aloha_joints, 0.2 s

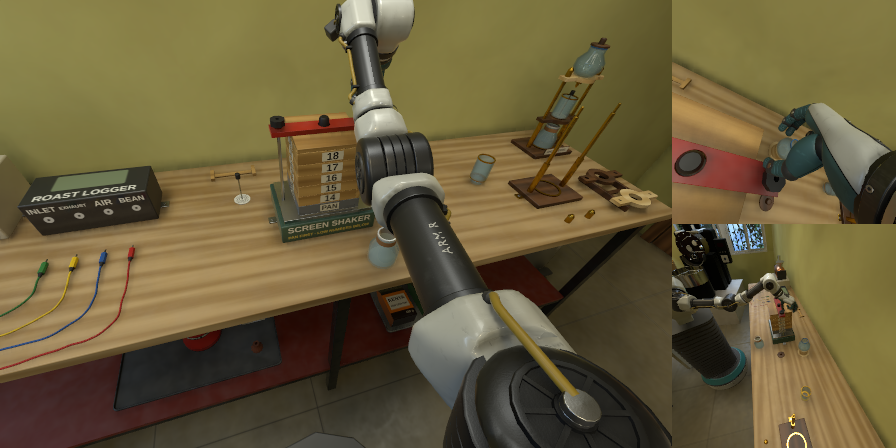R joints 84 35 40 4 -84 4, 605 -617 300, 0 1 -100, 82 -58 0, 50, tips 25 14 124, 24 79 125, 7 79 125, -10 40 66, -21 39 60. Torso joints 279. Base. Head -42 40. Camera 100 -61 601, 51 -51 -69, -67 -74 6
[1.472, 0.608, 0.701, 0.078, -1.469, 0.071, 0.52, 0.025, 0.014, 0.124, 0.024, 0.079, 0.125, 0.007, 0.079, 0.125, -0.010, 0.040, 0.066, -0.021, 0.039, 0.060, 0.279, 0.000, 0.000, 0.000, -0.733, 0.698]

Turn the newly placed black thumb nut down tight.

[1.467, 0.634, 0.709, 0.096, -1.472, 0.052, 0.47, 0.019, 0.019, 0.124, 0.024, 0.079, 0.125, 0.007, 0.079, 0.125, -0.010, 0.040, 0.065, -0.021, 0.039, 0.060, 0.279, 0.000, 0.000, 0.000, -0.732, 0.698]
